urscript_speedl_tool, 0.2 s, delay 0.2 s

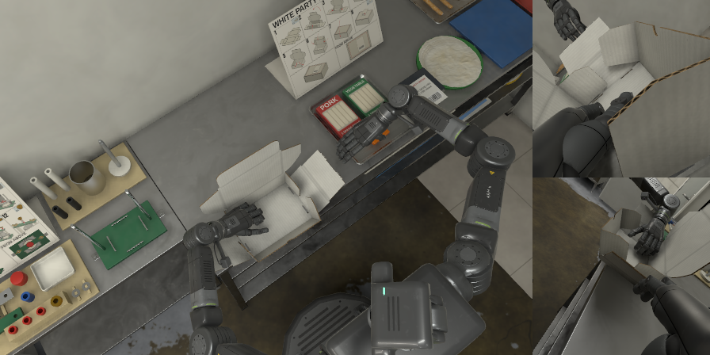R 242 1349 686, -10 99 -6, -83 -12 -54, 96, tips 15 -35 108, 21 129 108, 4 129 110, -13 128 107, -30 122 88. L -130 1447 462, 18 97 16, -81 24 -54, 0, tips 65 -95 80, 23 -81 105, 5 -85 111, -13 -78 106, -32 -69 91. Base. Camera 2261, -5 91 40, 100 5 0

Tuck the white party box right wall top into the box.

speedl(in_tool([0.019, 0.121, 0.038, -0.03, -0.06, 0.15]), a=5) # right
rq_move(0) # right
set_thumb([-0.001, 0.014, 0.007]) # right
set_index([0.000, -0.013, 0.008]) # right
set_middle([0.000, -0.012, 0.009]) # right
set_ring([0.000, -0.011, 0.008]) # right
set_little([-0.002, -0.007, 0.010]) # right
speedl(in_tool([0.000, 0.000, 0.000, 0.00, 0.00, 0.00]), a=5) # left
rq_move(255) # left
set_thumb([0.000, 0.000, 0.000]) # left
set_index([0.000, 0.000, 0.000]) # left
set_middle([0.000, 0.000, 0.000]) # left
set_ring([0.000, 0.000, 0.000]) # left
set_little([0.000, 0.000, 0.000]) # left
set_base([0.000, 0.000, 0.00])
